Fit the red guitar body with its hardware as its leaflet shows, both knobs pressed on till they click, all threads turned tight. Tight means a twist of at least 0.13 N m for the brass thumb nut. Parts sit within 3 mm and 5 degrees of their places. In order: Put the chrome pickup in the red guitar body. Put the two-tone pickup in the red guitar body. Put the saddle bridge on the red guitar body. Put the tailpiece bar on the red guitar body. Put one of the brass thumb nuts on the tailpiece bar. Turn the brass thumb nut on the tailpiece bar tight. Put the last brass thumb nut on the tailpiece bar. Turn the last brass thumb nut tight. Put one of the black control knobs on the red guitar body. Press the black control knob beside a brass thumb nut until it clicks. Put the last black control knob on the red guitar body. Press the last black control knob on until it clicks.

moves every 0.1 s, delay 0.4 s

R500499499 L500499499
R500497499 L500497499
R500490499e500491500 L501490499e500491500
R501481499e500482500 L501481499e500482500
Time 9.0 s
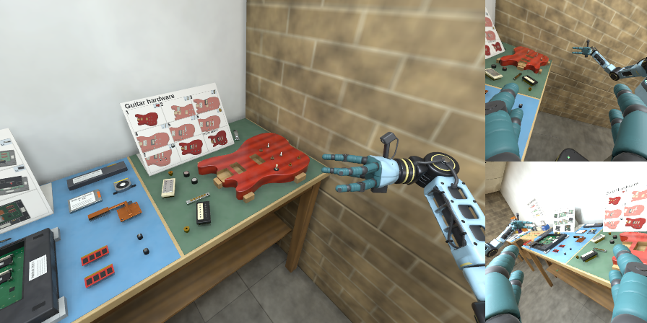C537 R554586352401507509511537592111t519434631i519566631m481566631r481434631e600598273 L397580285585514551552463423112t519566631i519434631m481434631r481566631e390597197 E490537

R501472499e500474501 L501472499e499474501
R501467498e500471501 L500467498e499471501
R500467498e500471501 L500468498e499471501
R500469499e500471501 L500469499e499471501
R500471499e500472501 L501471499e500472500
R500476499e499473500 L501475499e501473500
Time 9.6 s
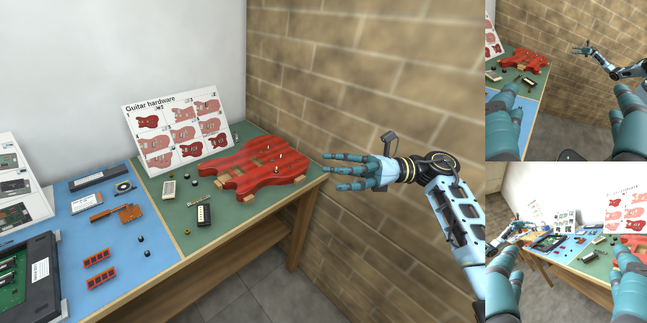C537 R555585352401507509511537592111t519434631i519566631m481566631r481434631e601597273 L397579285585514551552463423112t519566631i519434631m481434631r481566631e390596197 E490537

R501483499e499478499 L501483499e502478499
hold
hold
R500499499 L500499499
hold
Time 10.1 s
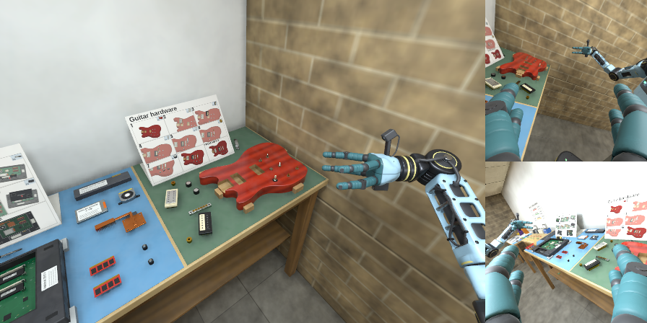C537 R554584352401507509511537592111t519434631i519566631m481566631r481434631e601597273 L397579285585514550552463423112t519566631i519434631m481434631r481566631e390596197 E490537

hold
hold
B501500501
B507497506
B516493516
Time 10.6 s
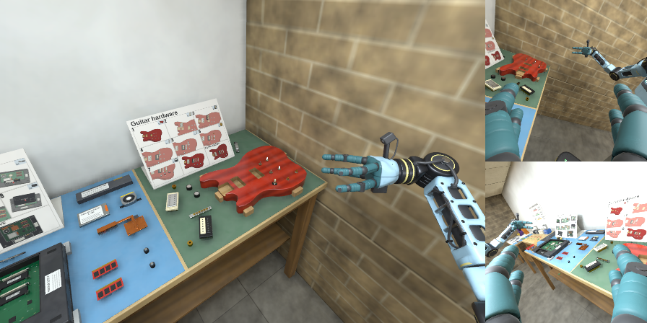C537 R554586352401507509511537592111t519434631i519566631m481566631r481434631e600598273 L397580285585514551552463423112t519566631i519434631m481434631r481566631e391597197 E490537

B527489526
B536486535
B545483543
B552480550
B557479555
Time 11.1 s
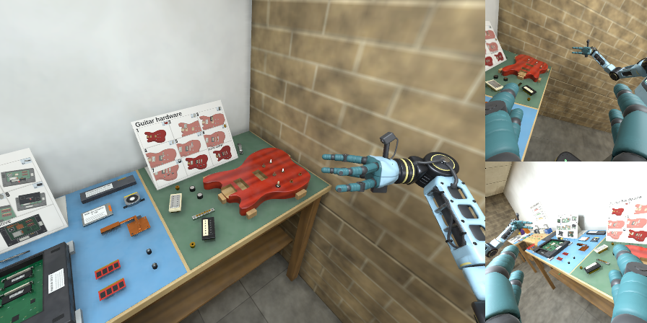C537 R555585353401507509511536593111t519434631i519566631m481566631r481434631e601598275 L397580286585514551552463423112t519566631i519434631m481434631r481566631e391597199 E490537

B560478558
B561478559
B560478558
B557479554
B552481550
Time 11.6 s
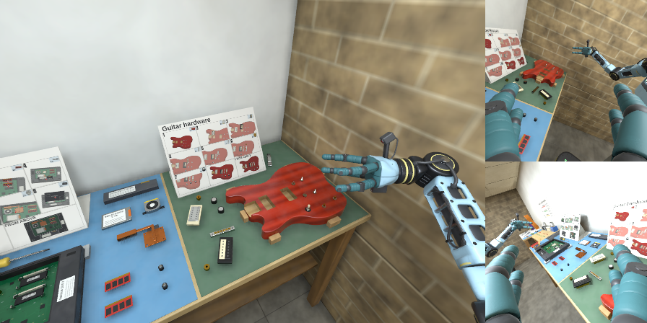C537 R554586352401507509511537592111t519434631i519566631m481566631r481434631e600598273 L397580286585514551552463423112t519566631i519434631m481434631r481566631e390597197 E490537

B545483543
B536486535
B526489526
B516494516
hold
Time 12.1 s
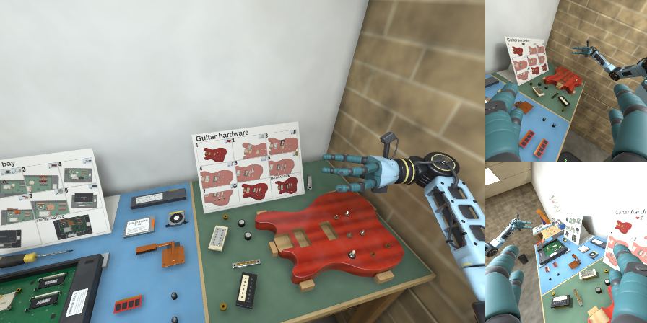C537 R554586351401507509511537592111t519434631i519566631m481566631r481434631e600598272 L397580285585514551552463423112t519566631i519434631m481434631r481566631e390597196 E490537

hold
hold
hold
hold
hold
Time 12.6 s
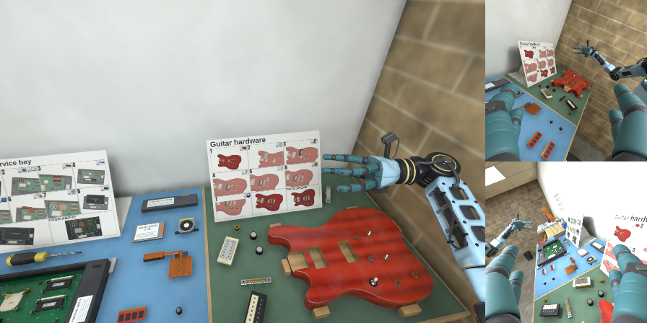C537 R555586351401507509511537592111t519434631i519566631m481566631r481434631e601598272 L397580285585514550552463423112t519566631i519434631m481434631r481566631e391597196 E490537

E488505
E461517
E429531
E406540
E403541
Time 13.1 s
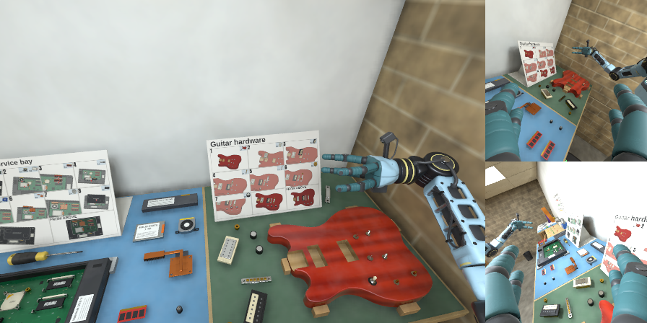C537 R554586352401507508510537592111t519434631i519566631m481566631r481434631e600598273 L397580285585514551552463423112t519566631i519434631m481434631r481566631e391597196 E490537

E424532
hold
hold
hold
hold
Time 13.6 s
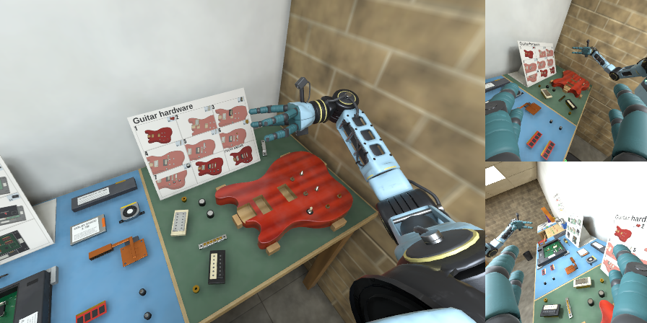C547 R499582366405507468473537589111t519434631i519566631m481566631r481434631e573594312 L382576241558514581578463450112t519566631i519434631m481434631r481566631e412593158 E466547

hold
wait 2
R494506495499501496500t500512500i500488500m500488500r500512500
R487514491498502491500
R477524486497505484500t500511500i500489500m500489500r500511500
R471530482497507479500t500510499i500490499m500490499r500510499
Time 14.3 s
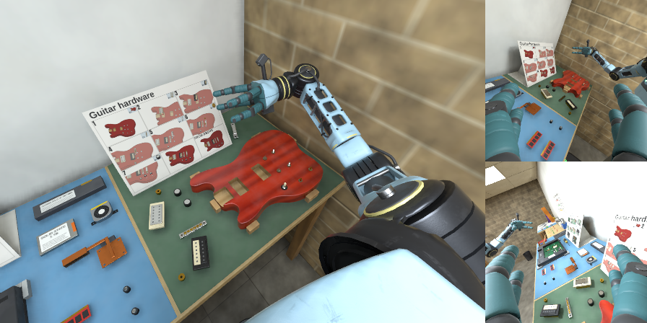C549 R490581366408507461466537587111t519434631i519566631m481566631r481434631e567594317 L382576233552514584582463456112t519566631i519434631m481434631r481566631e417593152 E462549

R468533480496510474500t500511500i500490500m500490500r500510500
R467534479496512472500t500511500i500489500m500489500r500511500
R468533480496514471500t500510500i500489500m500489500r500511500
R468532480496516472500t500505500i500496500m500496500r500504500
R469531481497518472500t500504500i500496500m500496500r500504500
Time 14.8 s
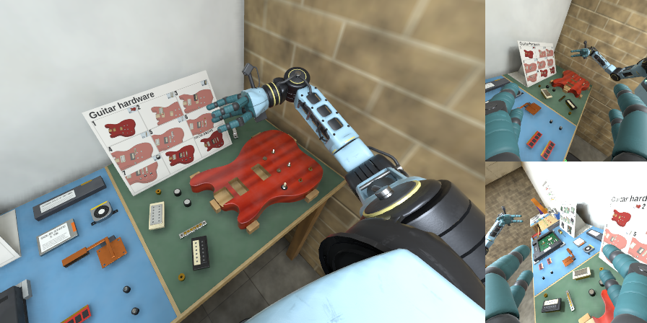C549 R481590361409525467481546587081t519452631i519550631m481550631r481450631e570594316 L382576233552514584582463456112t519566631i519434631m481434631r481566631e417593152 E462549

R469531481498519473500t500503500i500496500m500496500r500504500
R470530482499521474500t500510498i500484498m500484498r500516498
R470529482500523475500t500503500i500495500m500495500r500505500
R471529482501524476500t500498500i500501500m500501500r500499500
R470529482502525477500e460510507
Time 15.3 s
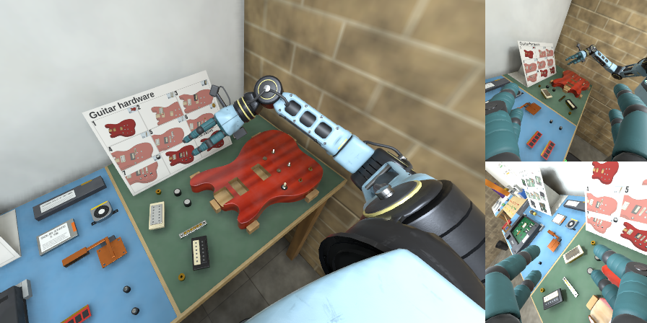C549 R468605354420558483519551584062t519462631i519540631m481540631r481460631e571590318 L382576233552514584582463456112t519566631i519434631m481434631r481566631e417593152 E462549

R470529482504526479500e453514504
R469529482505527480500
R468530481507528482500
R467531481508528483500
R466533480510528485500
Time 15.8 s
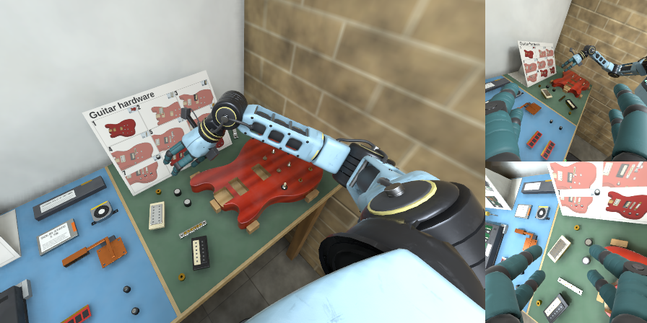C549 R456618348442581505559538571058t519463631i519537631m481537631r481463631e558592322 L382576233552514584582463456112t519566631i519434631m481434631r481566631e417593152 E462549

R465534479511528486500e434503489
R466534479512525488500e436494490
R468532480511522490500e440487491
R474527483510518493500e449486491
R479522487508513495500e458487491
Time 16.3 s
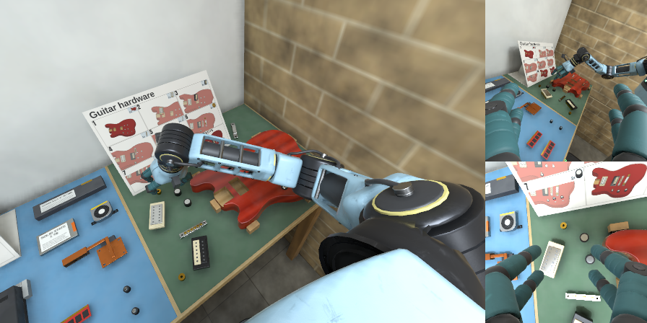C549 R443631341469590530588515546059t519462631i519538631m481538631r481462631e535597320 L382576233552514584582463456112t519566631i519434631m481434631r481566631e417593152 E462549

R488513492506508497500e473491493
R494506497503504499500
hold
hold
hold
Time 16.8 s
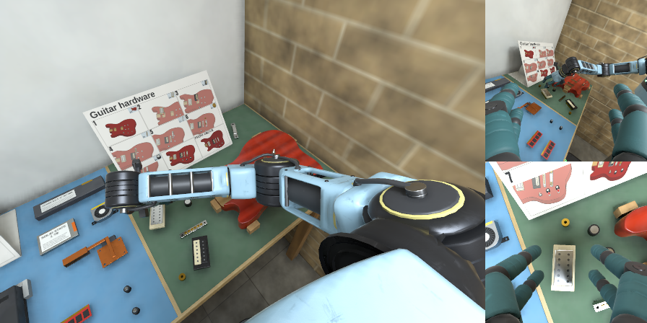C549 R433642335488588547597500524059t519462631i519538631m481538631r481462631e516592316 L382576233552514584582463456112t519566631i519434631m481434631r481566631e418593152 E462549

hold
hold
R502499499
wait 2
R502500500
R502500500
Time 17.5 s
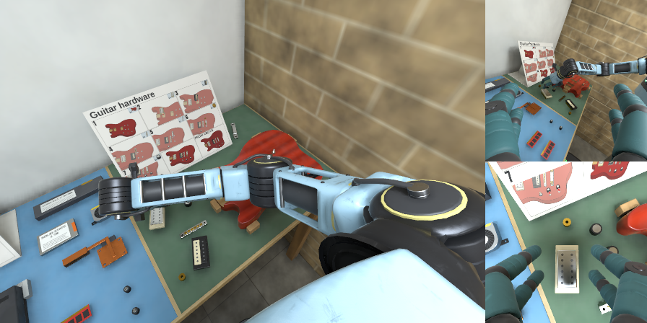C549 R432643335489587548597500523059t519462631i519538631m481538631r481462631e515592316 L382576233552514584582463456112t519566631i519434631m481434631r481566631e417593152 E462549

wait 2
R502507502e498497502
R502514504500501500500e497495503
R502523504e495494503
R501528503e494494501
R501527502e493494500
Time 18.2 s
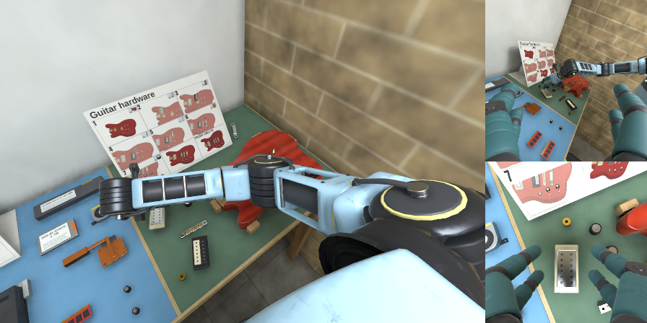C549 R432643335489587548597500523059t519462631i519538631m481538631r481462631e515592316 L382576233552514584582463456112t519566631i519434631m481434631r481566631e417593152 E462549

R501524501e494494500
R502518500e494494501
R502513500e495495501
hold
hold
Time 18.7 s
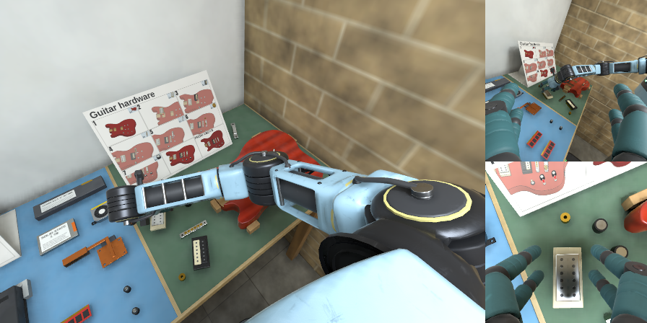C549 R432653336490587548598499522059t519462631i519538631m481538631r481462631e513590317 L382576233552514584582463456112t519566631i519434631m481434631r481566631e417593152 E462549

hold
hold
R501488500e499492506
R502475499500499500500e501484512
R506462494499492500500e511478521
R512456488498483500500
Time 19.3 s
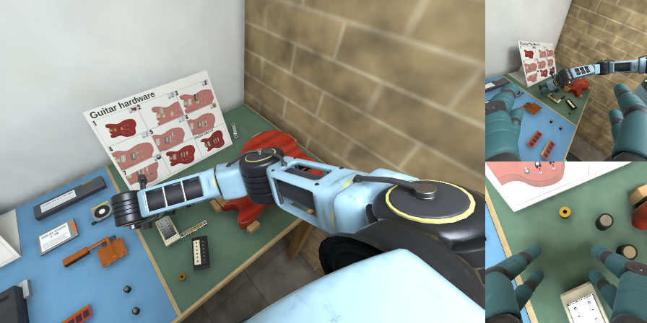C549 R432657336490587548598500522059t519462631i519538631m481538631r481462631e512588317 L382576233552514584582463456112t519566631i519434631m481434631r481566631e417593152 E462549

R518462479498476499500
R523473473498473499500
R523487472499477499500
R520496475500482500500
R513500483500489500500
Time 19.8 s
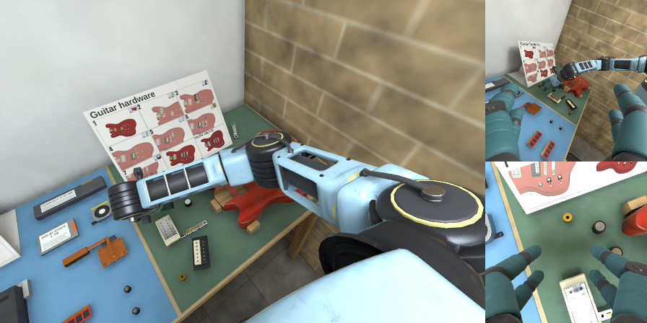C549 R435644333483588545594501535059t519462631i519538631m481538631r481462631e518581325 L382576233552514584582463456112t519566631i519434631m481434631r481566631e418593152 E462549

R507501490
hold
hold
hold
R503508500
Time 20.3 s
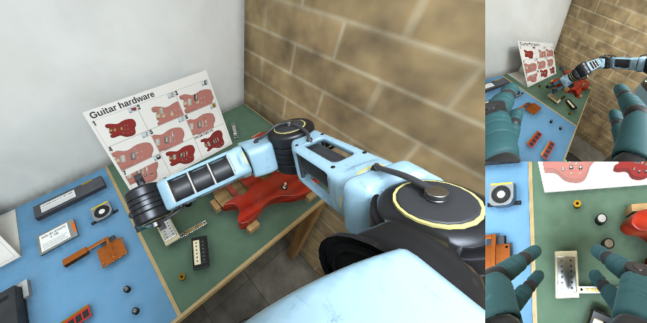C549 R440641324473588539583500556059t519462631i519538631m481538631r481462631e526580329 L382576233552514584582463456112t519566631i519434631m481434631r481566631e417593152 E462549

R504517499500499500500
R504527499
R503531498
R502531499
R502527499
R502521500
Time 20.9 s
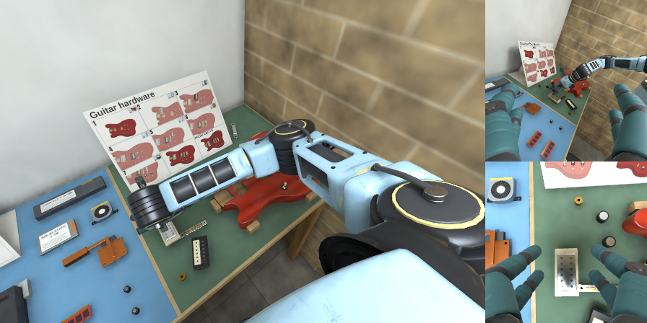C549 R441644324473588539582500557059t519462631i519538631m481538631r481462631e527581328 L382576233552514584582463456112t519566631i519434631m481434631r481566631e417593152 E462549

R502514500
hold
hold
R501501499
hold
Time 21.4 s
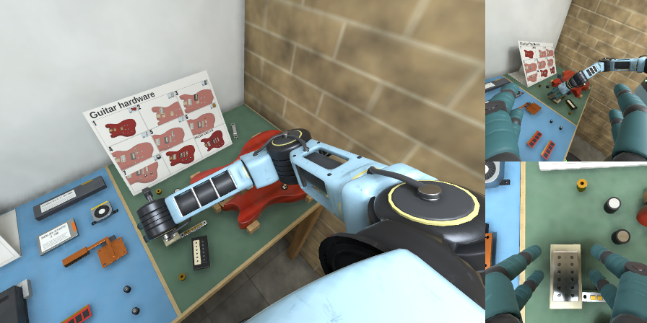C549 R441655324473588539582500557059t519462631i519538631m481538631r481462631e526585326 L382576233552514584582463456112t519566631i519434631m481434631r481566631e417593152 E462549

R501500500
hold
Rt500512500i500488500m500488500r500512500
hold
Rt500511500i500488500m500488500r500512500
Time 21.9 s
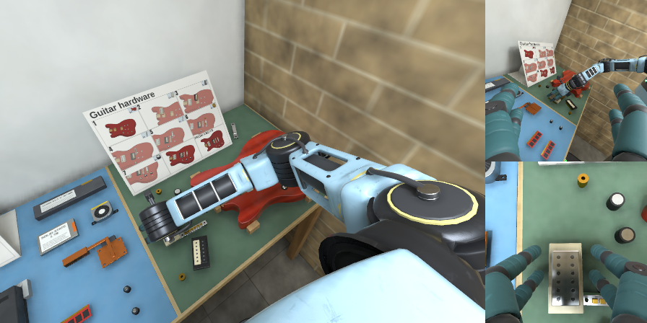C549 R441657323473588539582500557059t519462631i519538631m481538631r481462631e526586325 L382576233552514584582463456112t519566631i519434631m481434631r481566631e417593152 E462549

Rt500504499i500493498m500493498r500507498
Rt500511497i500481494m500480494r500521494
Rt500519493i500470487m500467486r500534486
Rt500518493i500473488m500467486r500534486
Rt500493503i500511504m500497500r500503500
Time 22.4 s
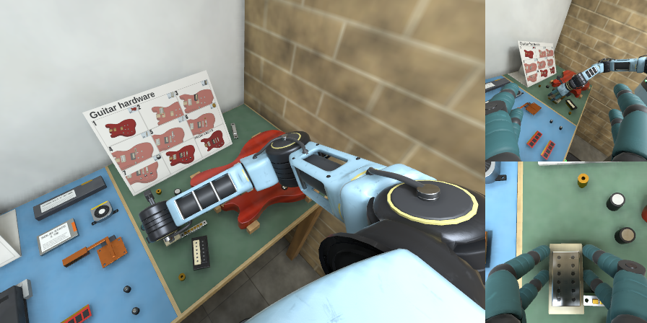C549 R441657324473588539582500557035t519474631i519526631m481529632r481471632e526586325 L382576233552514584582463456112t519566631i519434631m481434631r481566631e417593152 E462549

Rm500496500r500504500
Ri500521508
Rm500494500r500506500
Rt500498500m500492500r500507499
Rr500508499
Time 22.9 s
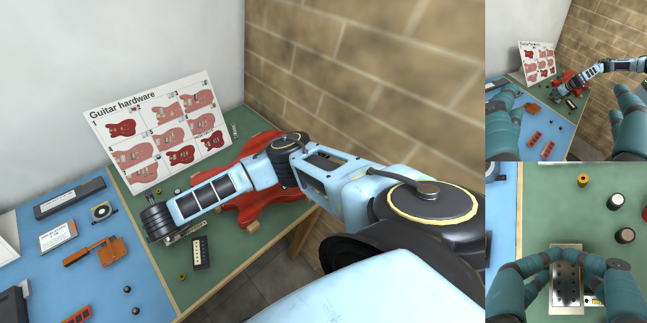C549 R441657324473588539582500557016t519481630i519514628m481529631r481471631e526586325 L382576233552514584582463456112t519566631i519434631m481434631r481566631e417593152 E462549

Rm500491499r500509499
R501498500m500490498
R501486500r500510498
R503473501m500489498r500511498
R514459508497499503500m500488497
R528453517494497506500m500487497r500512497
R545456529492496508500r500513497
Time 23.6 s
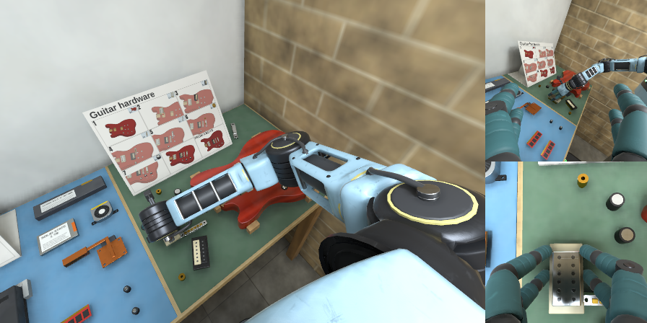C549 R441657324473588539582500557032t519475631i519524631m481529632r481472632e526586326 L382576233552514584582463456112t519566631i519434631m481434631r481566631e417593152 E462549

R558464539493496508500m500486496r500514496
R566475544498498503500
R570484546503499498500m500485496r500515496
R571492547506500493500
R571498547507501492500m500484495r500516495
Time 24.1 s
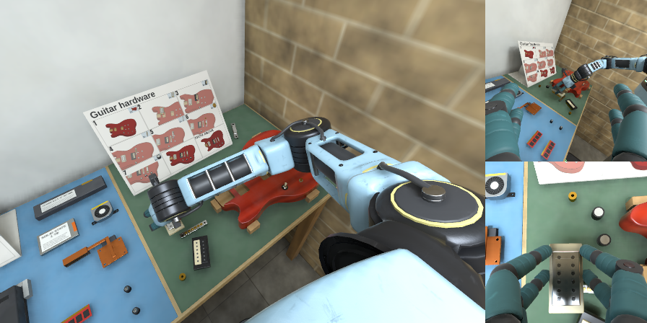C549 R450641329466588533580508559032t519475631i519524631m481528632r481472632e545577333 L382576233552514584582463456112t519566631i519434631m481434631r481566631e418593152 E462549

R567504544506501493500m500483495r500517495
R561507539
R550510532m500482495r500518495
R539510524500499499500
R524507515m500481494r500519494
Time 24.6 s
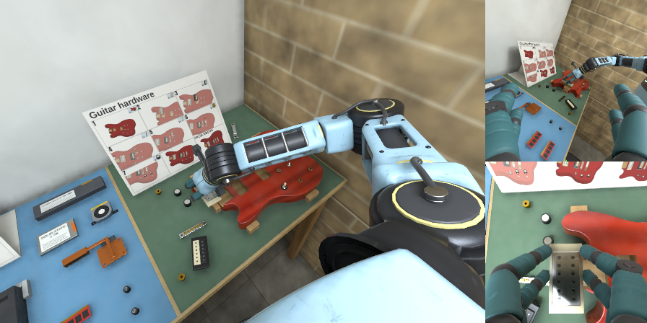C549 R477637347469588536579503561033t519475631i519524631m481528632r481472632e570568330 L382576233552514584582463456112t519566631i519434631m481434631r481566631e417593152 E462549

Rr500520494
Rm500480494
Rm500479494r500521494
hold
Rm500478493r500522493
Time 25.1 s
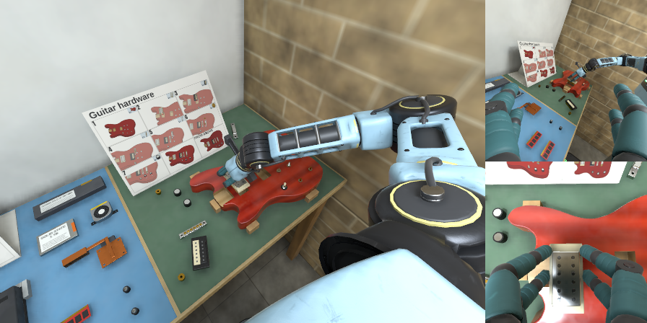C549 R493640358471588537579500561033t519475631i519524631m481528631r481472631e580564325 L381576233552514584582463456112t519566631i519434631m481434631r481566631e417593152 E462549

hold
Rm500477493r500523493
hold
Rm500476492r500524492
Rm500475492r500525492
hold
Rm500474492r500526492
Rr500526491
Rm500473491r500527491
R500501499499500499500
R500504500497500498500m500472490r500528490
R500506501496500497500
R500508501494500496500m500471490r500529490
R501508501495500496500
R500508500r500530489
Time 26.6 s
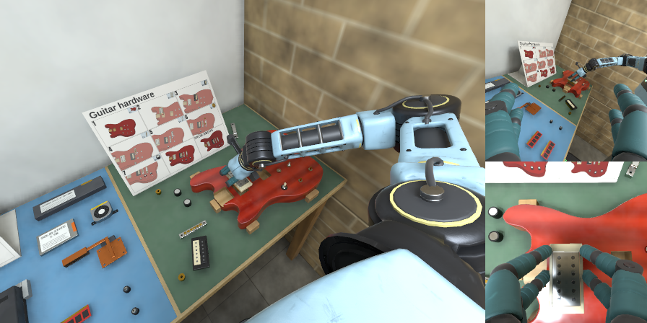C549 R494641359471588537579500561033t519475631i519524631m481528631r481472631e579564326 L382576233552514584582463456112t519566631i519434631m481434631r481566631e417593152 E462549

R501507500m500470489
R501507499m500469489r500531489
R500506500
R499504501r500532488
R499502501m500468488
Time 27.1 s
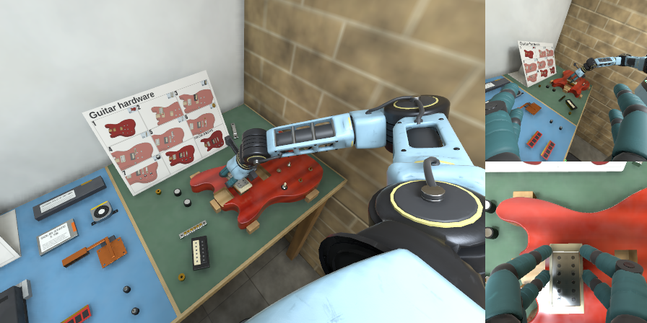C549 R494644359476592531579500561033t519475631i519524631m481527631r481473631e577565327 L382576233552514584582463456112t519566631i519434631m481434631r481566631e417593152 E462549

R500501500501500501500
R501502499502500501500m500467487r500533487
R502504499503500503500
R502506498505500503500m500466487r500534487
R503506497506500504500r500534486
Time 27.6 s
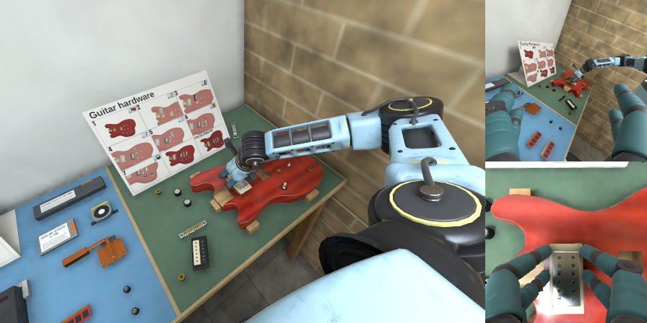C549 R493646360476592531579500561033t519475631i519524631m481527631r481473631e576566327 L382576233552514584582463456112t519566631i519434631m481434631r481566631e417593152 E462549

R502505497505500504500m500465486
Rr500535486
hold
Rm500464485r500536485
Rm500463485
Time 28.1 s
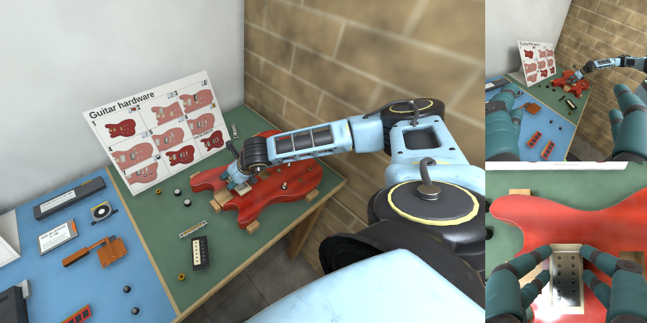C549 R494648359473589536579499561033t519475631i519524631m481527632r481473631e577567326 L381576233552514584582463456112t519566631i519434631m481434631r481566631e417593152 E462549

hold
Rt500493500i500507500m500469487r500531487
Rt500488500i500513500m500475490r500524490
Rm500476491r500523491
Rt500493500m500478492r500521492
Rm500479493r500519493
Rm500481493r500518493
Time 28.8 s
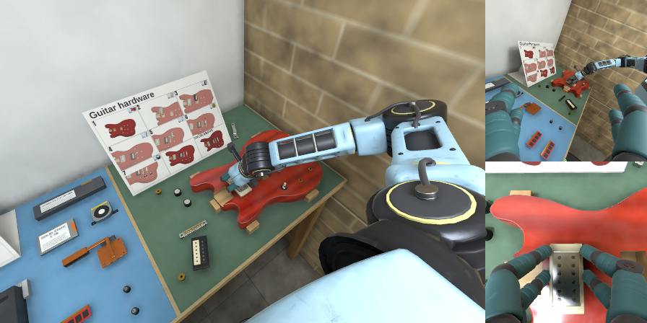C549 R494648359471588538579500561038t519472631i519527631m481528631r481473631e578567326 L381576233552514584582463456112t519566631i519434631m481434631r481566631e417593152 E462549

Rm500483494r500516494
Rm500485495r500515495
Rm500486496r500513496
Rm500488496r500511497
Rm500489497r500510498
Rm500491498r500508498
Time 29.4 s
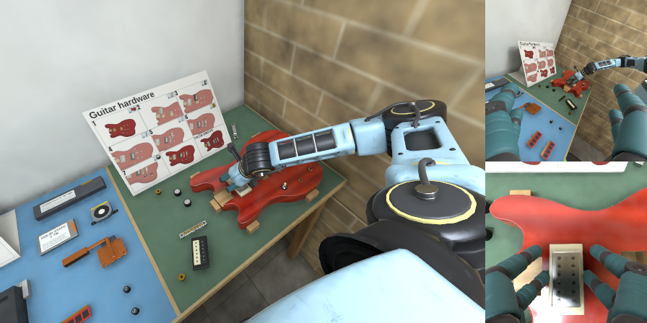C549 R494649359471588538579500561057t519463631i519537631m481528630r481472630e578567326 L382576233552514584582463456112t519566631i519434631m481434631r481566631e417593152 E462549

Rm500492499r500506499
Rm500494499r500505499
Rm500495500r500503500
Rm500497500r500502500
Rm500498500r500500501
Rm500500501r500499500
Rm500501500r500498500
Rm500503500r500496500
Rm500504500r500495500
Rm500505501r500494501
